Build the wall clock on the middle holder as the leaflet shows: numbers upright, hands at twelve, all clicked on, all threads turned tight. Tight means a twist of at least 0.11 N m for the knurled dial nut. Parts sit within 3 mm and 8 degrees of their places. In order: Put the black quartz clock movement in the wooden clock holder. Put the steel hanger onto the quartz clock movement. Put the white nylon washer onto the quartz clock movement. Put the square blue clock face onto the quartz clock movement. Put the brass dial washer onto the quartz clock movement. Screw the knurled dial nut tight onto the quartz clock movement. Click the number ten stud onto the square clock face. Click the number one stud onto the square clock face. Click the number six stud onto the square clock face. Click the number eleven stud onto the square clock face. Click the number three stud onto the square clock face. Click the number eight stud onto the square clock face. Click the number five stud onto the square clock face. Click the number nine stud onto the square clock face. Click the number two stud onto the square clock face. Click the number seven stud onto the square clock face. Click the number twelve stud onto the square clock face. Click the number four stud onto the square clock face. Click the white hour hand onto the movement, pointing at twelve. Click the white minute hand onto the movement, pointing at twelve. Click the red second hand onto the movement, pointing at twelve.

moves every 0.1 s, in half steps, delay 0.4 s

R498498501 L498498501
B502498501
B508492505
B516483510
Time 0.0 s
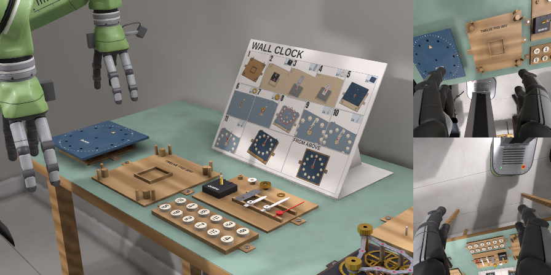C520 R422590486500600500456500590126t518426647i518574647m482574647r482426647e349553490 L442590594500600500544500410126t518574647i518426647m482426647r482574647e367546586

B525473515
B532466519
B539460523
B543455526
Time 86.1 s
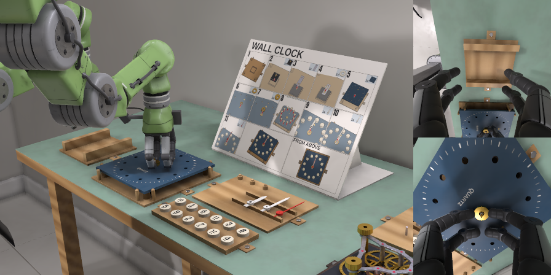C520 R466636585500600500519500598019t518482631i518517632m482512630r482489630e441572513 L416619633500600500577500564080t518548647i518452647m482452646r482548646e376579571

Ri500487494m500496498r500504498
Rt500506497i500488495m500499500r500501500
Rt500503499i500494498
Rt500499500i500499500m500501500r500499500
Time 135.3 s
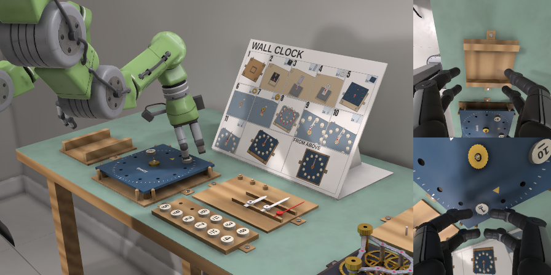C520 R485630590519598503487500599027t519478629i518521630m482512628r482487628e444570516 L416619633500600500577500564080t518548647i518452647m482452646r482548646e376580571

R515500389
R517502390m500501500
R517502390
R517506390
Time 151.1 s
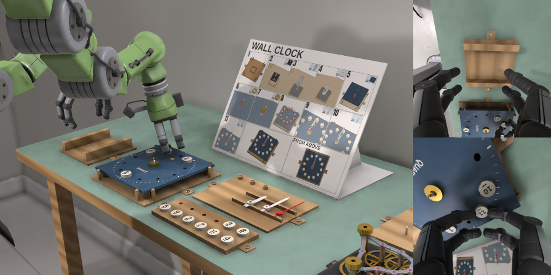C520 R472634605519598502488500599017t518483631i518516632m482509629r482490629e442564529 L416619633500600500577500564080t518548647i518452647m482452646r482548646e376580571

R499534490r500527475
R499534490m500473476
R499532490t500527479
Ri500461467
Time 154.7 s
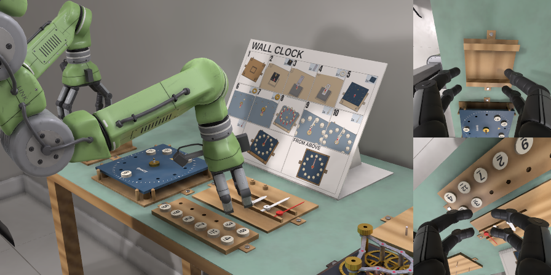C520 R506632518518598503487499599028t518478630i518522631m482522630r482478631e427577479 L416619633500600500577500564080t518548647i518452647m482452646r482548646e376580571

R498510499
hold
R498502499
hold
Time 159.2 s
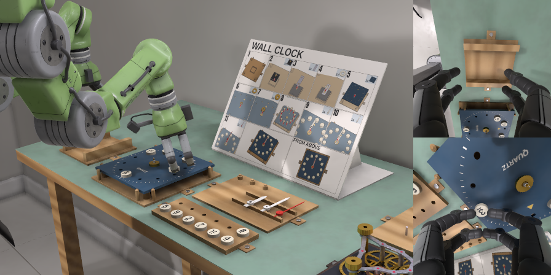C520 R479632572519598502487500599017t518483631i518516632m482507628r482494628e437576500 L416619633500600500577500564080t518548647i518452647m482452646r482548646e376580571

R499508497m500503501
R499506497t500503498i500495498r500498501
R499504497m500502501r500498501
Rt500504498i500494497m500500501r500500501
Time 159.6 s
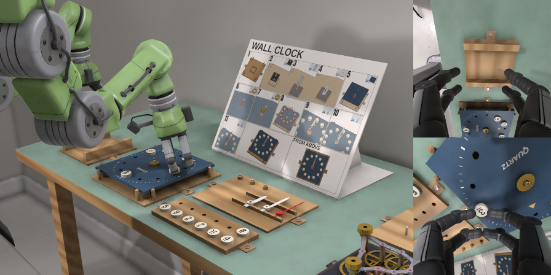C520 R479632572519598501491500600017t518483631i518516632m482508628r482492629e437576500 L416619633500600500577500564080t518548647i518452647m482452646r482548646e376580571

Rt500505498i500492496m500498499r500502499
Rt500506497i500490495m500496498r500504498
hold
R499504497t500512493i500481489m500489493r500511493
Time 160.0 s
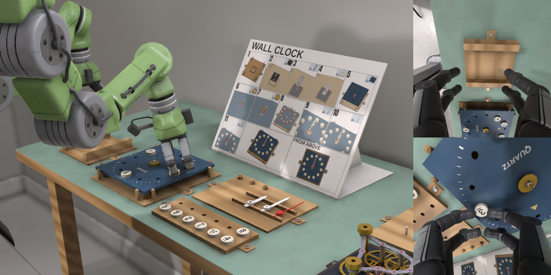C520 R479634572519598501491500600017t518483631i518516632m482511629r482490630e437576500 L416619633500600500577500564080t518548647i518452647m482452646r482548646e376580571

R500514496t500521486i500470477m500479484r500521484
R499524495t500524482i500466472m500476480r500524480
R499532493t501525482i500464471m500476481r500524480
R499534490500500500500
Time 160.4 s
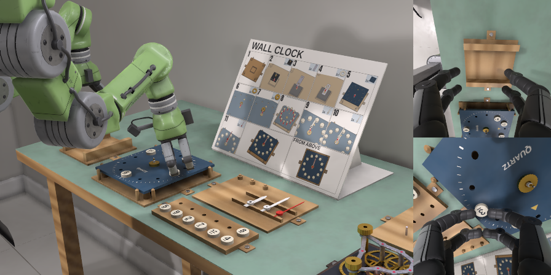C520 R479634572519598501491500600017t518483632i518516632m482508628r482493628e437576500 L416619633500600500577500564080t518548647i518452647m482452646r482548646e376580571

R499532490t501527483m500475480r500525479
Rm500475479r500525478
Ri500463472m500474478r500526477
hold
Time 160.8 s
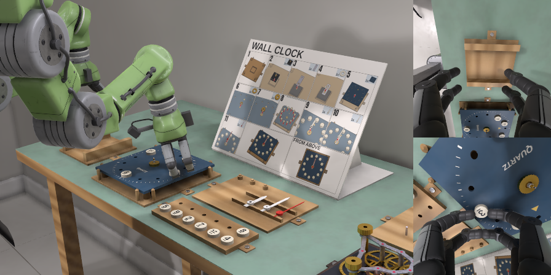C520 R479635572519598503490499600018t518482630i518516630m482506627r482495627e437576500 L416618632500600500577500564080t518548647i518452647m482452646r482548646e376579571

Rt501528482i500462470m500473476r500527475
R500524491t501515492i500477488m500485489r500516489
R501514494t500499500i500498500m500499500r500501500
R500506496t500498500i500499500m500501500r500499500
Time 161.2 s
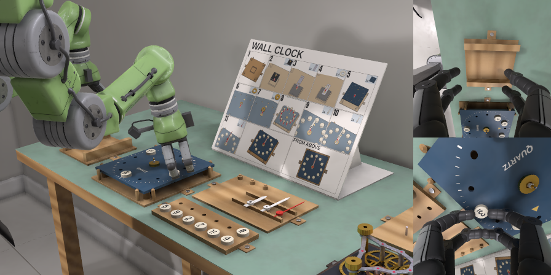C520 R478635572518598503491498600018t517482630i518517630m482505627r482495627e437576499 L416619632500600500577500564080t518548647i518452647m482452646r482548646e376580571

R499498497t500497501i500501501
R499494497t500496502i500502501m500502499r500498499
R499494497t500496501i500503501m500502500r500498500
R500482496501498498500t500496500i500505500m500507501r500493501
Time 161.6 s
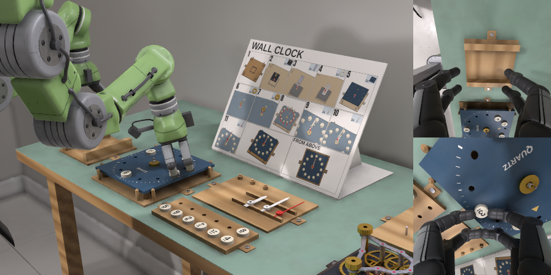C520 R478635572518598503491499600018t518482629i518516630m482506628r482494628e437576500 L416619633500600500577500564080t518548647i518452647m482452646r482548646e376580571

R502464492501496498500m500513502r500487502
R514460471500490500500t501499500m500512502r500488502
R535474435500482500500t501501500m500509502
R549492406500478500500t501502500r500496501
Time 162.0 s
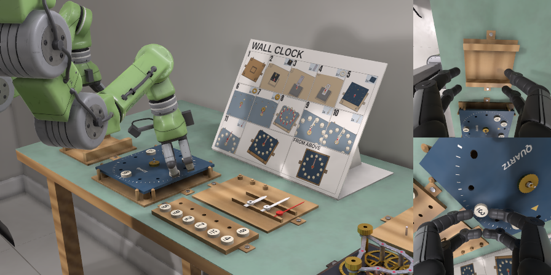C520 R479634572519598502491500600024t518478631i518518630m482508627r482492628e437576500 L416619633500600500577500564080t518548647i518452647m482452646r482548646e376580571

R554498393498476499500
R557500392498474499500t500501500e476498445
R557500392498474499500e475496456
R556500394498476499500e476494466 Le500498500
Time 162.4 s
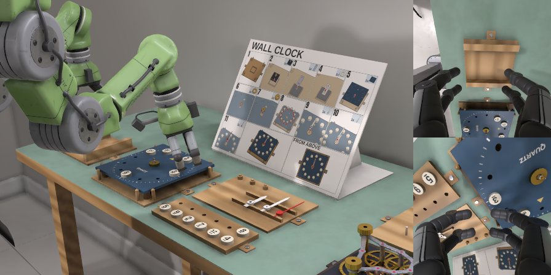C520 R483628564518598504481499598029t518477631i518522630m482520630r482480630e436576495 L416619633500600500577500564080t518548647i518452647m482452646r482548646e376580571

R556502394498476499500
R556502394498476499500
R557502392498476499500
R551514402498476499500
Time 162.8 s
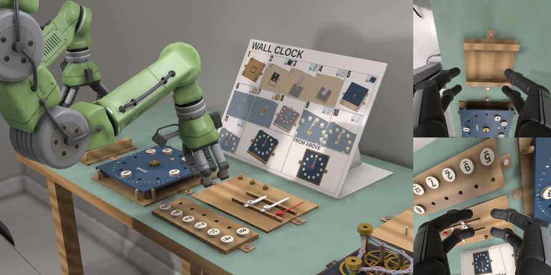C520 R495628542517598508464499593027t519478630i518522630m482521630r482479630e431577483 L416619632500600500577500564080t518548647i518452647m482452646r482548646e376579571

R542532423498476499500
R527544449498478499500
R512544475499484497500
R501536494499492497500
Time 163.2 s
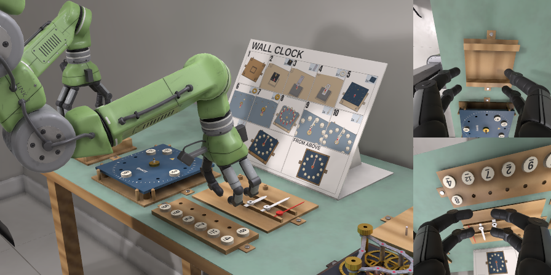C520 R507628520516598511448499586027t519478630i518522630m482521630r482479630e428576480 L416619633500600500577500564080t518548647i518452647m482452646r482548646e376579571

R497526501
R497516501500498500500
R498508499
R499504497
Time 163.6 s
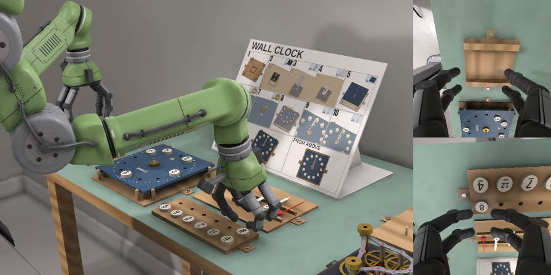C520 R511637512514598513437499578027t519478630i518522630m482521630r482479630e429577481 L416619633500600500577500564080t518548647i518452647m482452646r482548646e376579571

hold
hold
hold
Rt500505500i500495500m500495500r500505500
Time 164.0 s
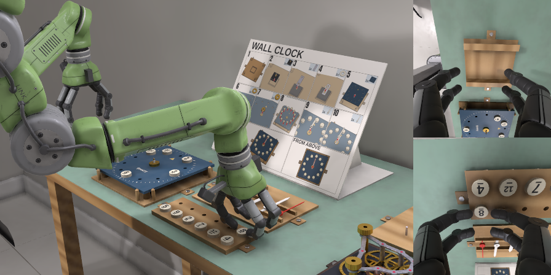C520 R511640512514598513436499577027t519478630i518522630m482521630r482479630e429577480 L416619633500600500577500564080t518548647i518452647m482452646r482548646e376579571

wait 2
Rt500503500i500495500m500495500r500505500
Rt500501499i500494498m500495498r500505498
Rt500501498
R500494500t500503498i500493497m500496498r500504498
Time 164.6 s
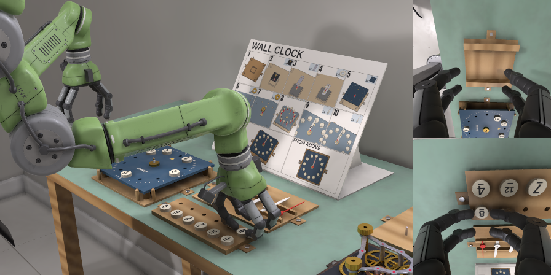C520 R511640512514598513436499577021t519482630i518519630m482519630r482482630e429577480 L416619633500600500577500564080t518548647i518452647m482452646r482548646e376579571

R500484500m500497499r500503499
R496464502t500505498i500493497m500496499r500504499
R492444507t500506498i500492497m500496499r500504499
R478444527t500508497i500491497m500496499r500504499
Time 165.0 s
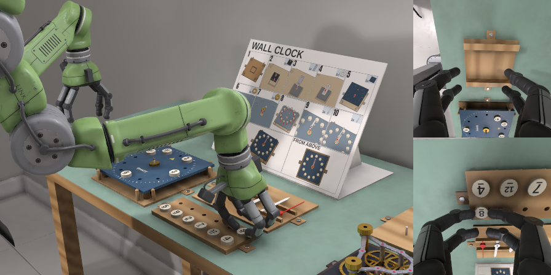C520 R511640512514598513436500577018t519482630i518516630m482513629r482487629e429577480 L416619633500600500577500564080t518548647i518452647m482452646r482548646e376579571

R457460556t500509496i500489495m500496498r500504498
R437482579i500487494m500496498r500505498
R432494588t500509495i500486493m500496498
R432500588t500510495i500485492m500495498r500505498
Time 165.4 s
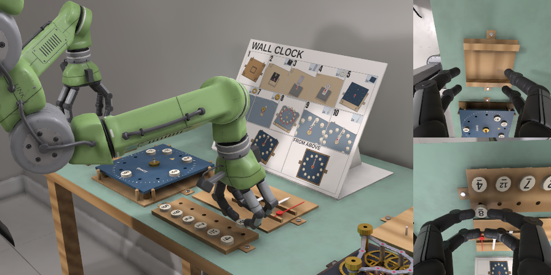C520 R510632513515598513436500577017t519482631i518516631m482509628r482491628e428576480 L416619633500600500577500564080t518548647i518452647m482452646r482548646e376579571

R432500588t500510494
R432500588t500511493i500484491m500494497r500506497
R432500588502502501500t500509495i500487494m500497499r500503499
R432500588t500507496i500489495m500499500r500501500
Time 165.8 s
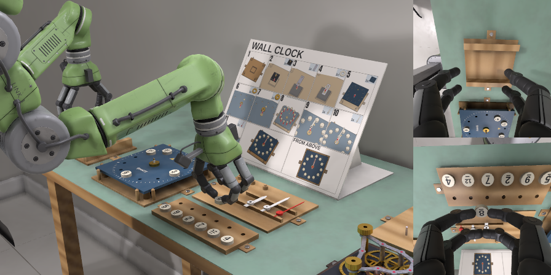C520 R500628527515598512436500577017t519483631i518516631m482507627r482494627e426576478 L416619633500600500577500564080t518548647i518452647m482452646r482548646e376579571

R431500589t500506497i500491496m500501501r500499501
R431500589t500505497i500493496m500502501r500497501
R432500588t500504497i500494497m500503501r500497501
R432498588m500503501r500497501
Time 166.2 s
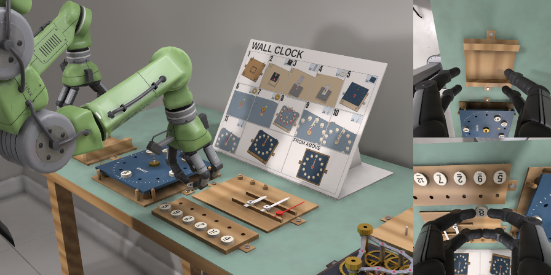C520 R486628545515598512437501577017t519483632i518516631m482506627r482494627e427576479 L416619633500600500577500564080t518548647i518452647m482452646r482548646e376579571

R432498588t500503498i500495498
R432500588
R432500588t499506497i500492496m500498499r500502499
R434498584t499507497i500489495m500495498r500505498
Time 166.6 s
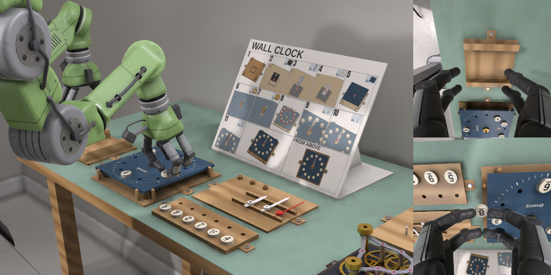C520 R472628563515598512437501578017t519483632i518516632m482508628r482492629e431576486 L416619633500600500577500564080t518548647i518452647m482452646r482548646e376579571

R439498578t500508496i500488494m500495497r500505497
R450500564m500496498
R465504545t500506497i500490495m500499500r500501500
R479508525t500505497i500492496m500501501r500499501
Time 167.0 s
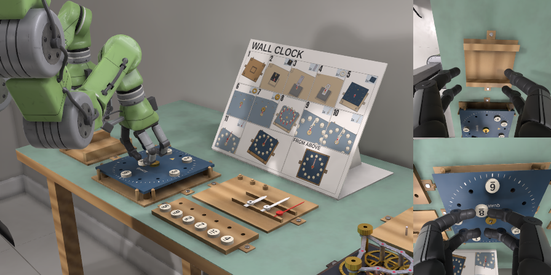C520 R458628581515598512437501578017t519483631i518516632m482510629r482490629e433575499 L416619633500600500577500564080t518548647i518452647m482452646r482548646e376579571

R492512509i500493496m500502501r500498501
R498512499t500504497i500494497m500503501r500497501
R499508497t500504498m500503501r500497501
R499504497t500503498i500495497m500503501
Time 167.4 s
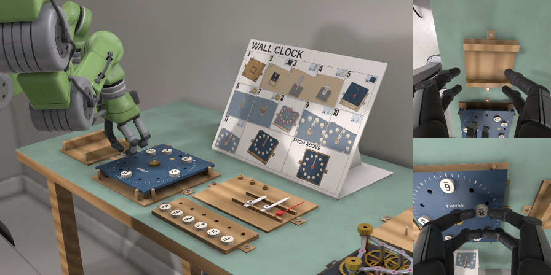C520 R448629595515598512437501578017t519483632i518516632m482507627r482493627e432572511 L416619633500600500577500564080t518548647i518452647m482452646r482548646e376579571

Rt500504498i500494497m500501501r500500501
Rt500506497i500491496m500498499r500502499
Rt500507496i500489494m500495497r500505497
Rt500508496m500495497
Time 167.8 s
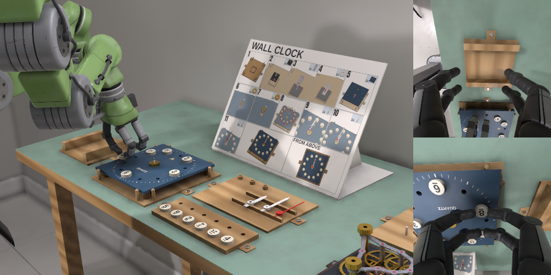C520 R446631596515598512437500578017t519483631i518516632m482509629r482491629e431572512 L416619633500600500577500564080t518548647i518452647m482452646r482548646e376579571

Rt500507496
Ri500490495m500499500r500501500
R500498496t500506497m500500501r500500501
Rt500505497i500491496m500501501r500499501
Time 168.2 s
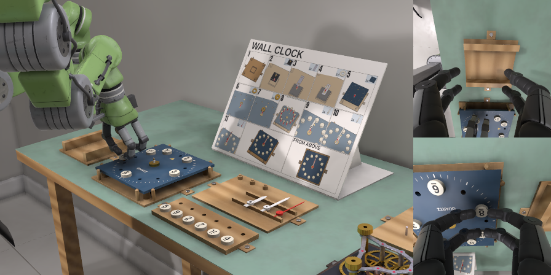C520 R446631596515598512437500578017t519483631i518516632m482509628r482492628e431572512 L416619633500600500577500564080t518548647i518452647m482452646r482548646e376579571

Ri500492496m500502501r500498501
Rt500504498i500493497m500502501r500498501
Ri500494497m500502501r500497501
Rt500503498m500502501
R500502496500506500500
